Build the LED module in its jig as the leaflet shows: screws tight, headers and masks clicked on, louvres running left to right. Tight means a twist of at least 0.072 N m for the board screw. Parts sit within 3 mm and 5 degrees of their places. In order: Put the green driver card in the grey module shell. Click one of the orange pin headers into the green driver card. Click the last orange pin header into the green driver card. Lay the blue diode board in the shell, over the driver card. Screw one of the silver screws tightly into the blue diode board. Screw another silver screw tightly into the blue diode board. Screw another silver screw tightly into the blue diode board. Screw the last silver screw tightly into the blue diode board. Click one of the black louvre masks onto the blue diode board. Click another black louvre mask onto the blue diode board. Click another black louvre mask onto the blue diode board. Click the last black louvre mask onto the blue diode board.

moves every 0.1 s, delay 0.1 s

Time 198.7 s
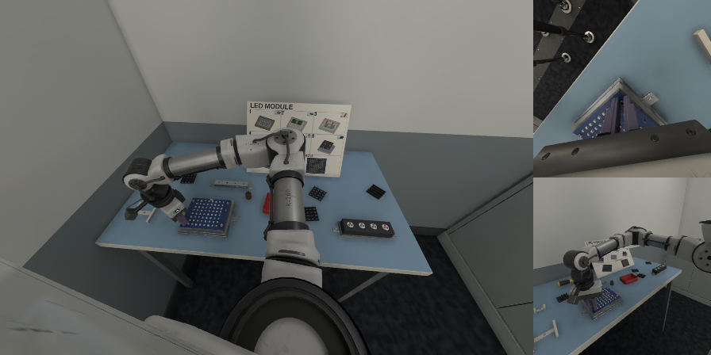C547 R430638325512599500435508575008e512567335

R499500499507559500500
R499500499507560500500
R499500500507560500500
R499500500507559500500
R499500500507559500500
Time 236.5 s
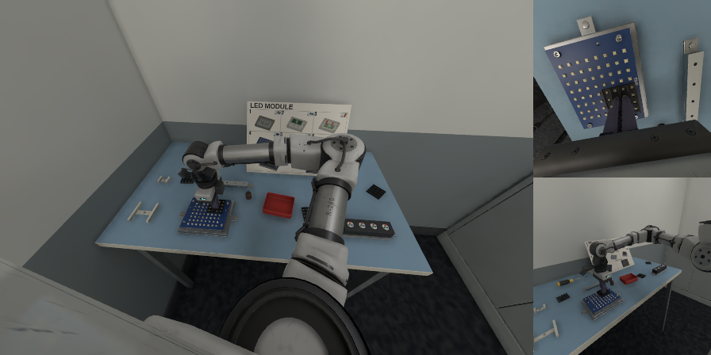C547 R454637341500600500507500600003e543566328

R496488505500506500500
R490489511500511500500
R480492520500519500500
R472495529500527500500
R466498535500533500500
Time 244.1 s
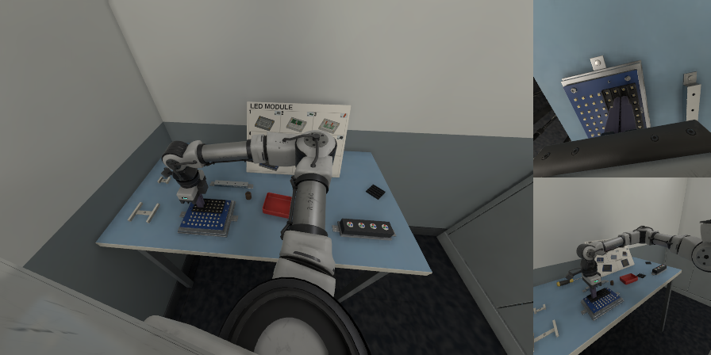C547 R440638343500600501507499600001e529568333

R501517500
hold
R501511499
R500506499
R500502499
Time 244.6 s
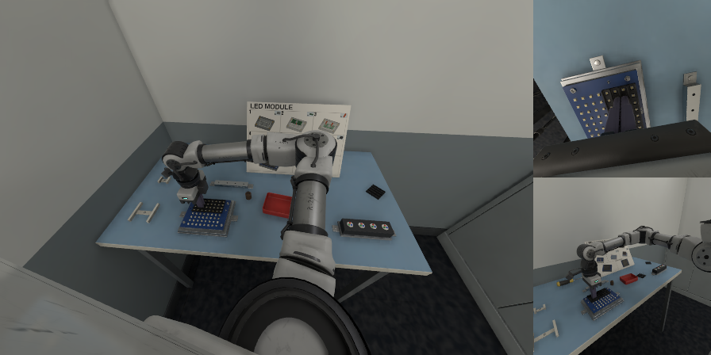C547 R440638343500600500507500600001e529568333

R500500499
R500499499
hold
hold
R500499499500500500510
R500499499500500500507
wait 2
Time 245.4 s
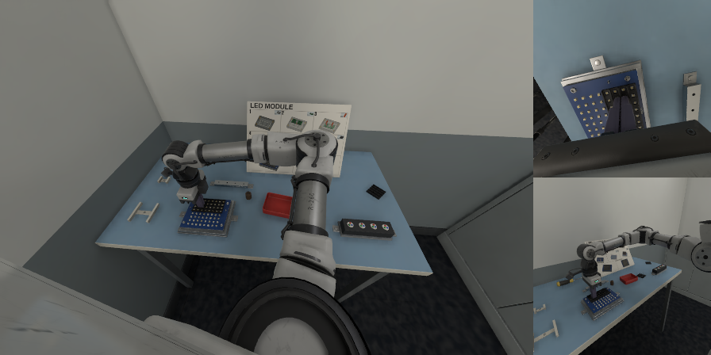C547 R440637342500600501507500600006e529568332

hold
R500500500499500500497
hold
R500500499500500500506
hold
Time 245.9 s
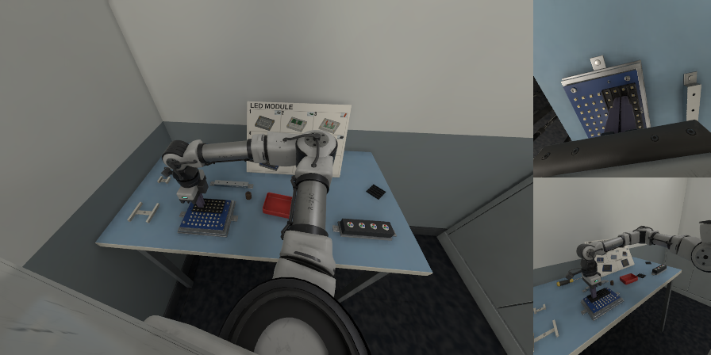C547 R440637342500600500507500600001e529568333

hold
hold
hold
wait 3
R500494500
R502488500
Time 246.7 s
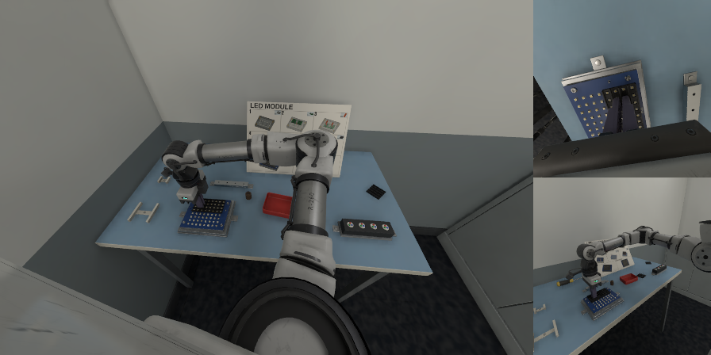C547 R440637342500600500507500600004e529567332

R511486499
R523489499500499500500
R539493499
R552496498499498500500
R560499498500498500500
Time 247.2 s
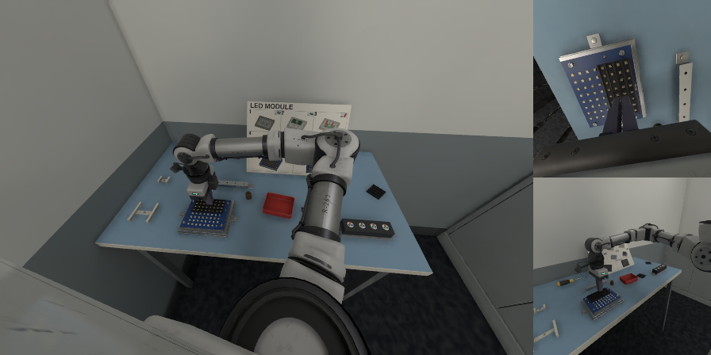C547 R456631342500600500505500600004e545564326

R563500497500497500500
R564500497
R564500497499498499500
R564500497500497499500e546504455
R565500497
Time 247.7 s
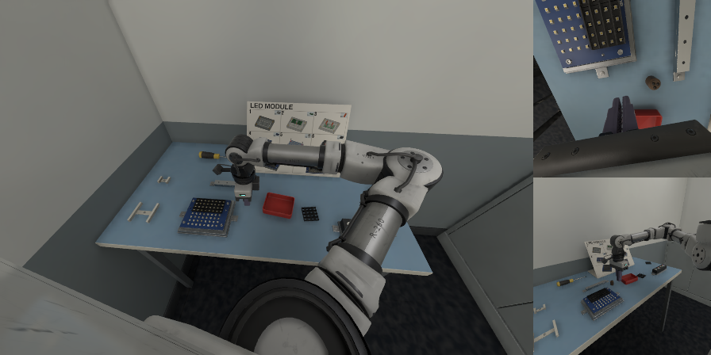C547 R490631340500600500500500600004e573564305

R565500497499498500500
R564500497499498500500
R564501496500497499500
R563501496500497499500
R558504497
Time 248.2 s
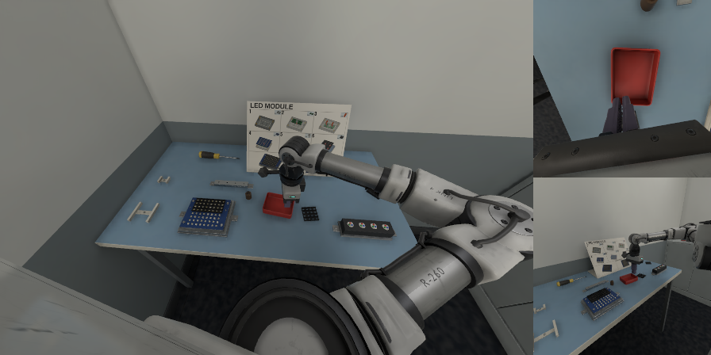C547 R524631339500600500496500600004e590566277

R550509498500499500500
R536517498500498500500
R521522499
R509519500
R503512500500500499500
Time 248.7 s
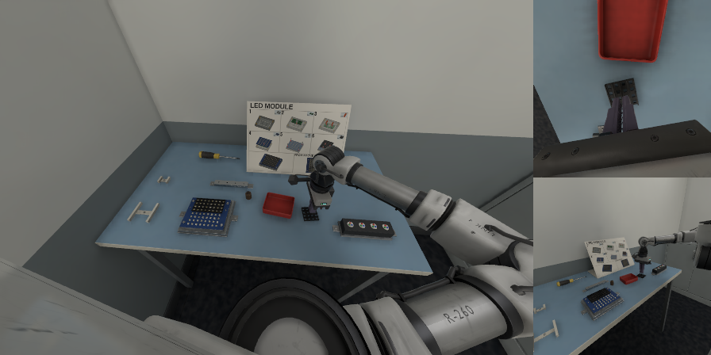C547 R541640338499600500493500600004e594571266

R500506500
hold
hold
hold
R498501500
R497502500
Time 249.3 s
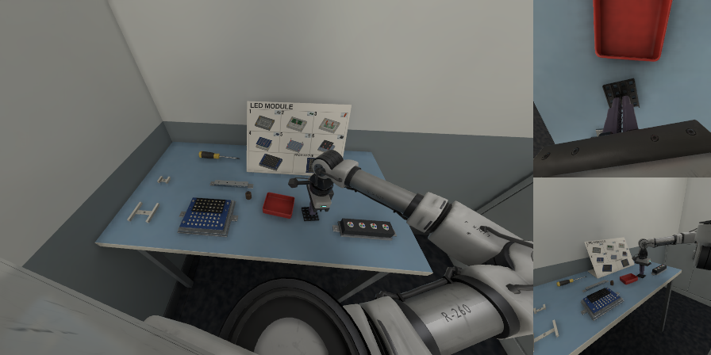C547 R541641339500600500494500600004e594571266

R497505500
R498506500
R499506500
R500504500
R500502500
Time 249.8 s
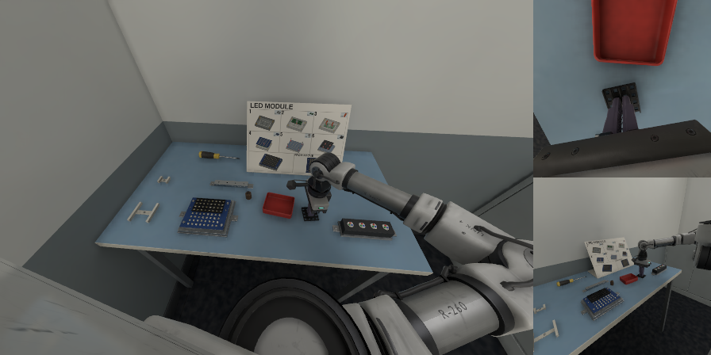C547 R540644338500600500493500600004e594572267

R500501500
R500501500500500500495
hold
hold
hold
hold
